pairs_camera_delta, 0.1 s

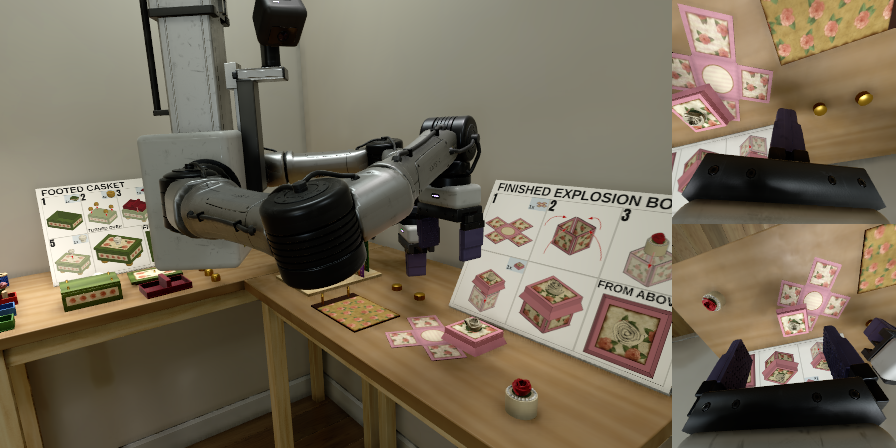R 186 36 750, 5 98 21, -48 -16 86, 88. L 169 96 954, 5 97 22, -9 -21 97, 0. Base. Camera 1207, -5 -97 -22

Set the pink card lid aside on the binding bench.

R: position x=+34 y=+34 z=+40 rotation rx=-0.1 ry=-1.5 rz=-0.3 | L: position x=+0 y=+0 z=+0 grip=+1 | base forward=+0 left=+0 turn_left=+0.0
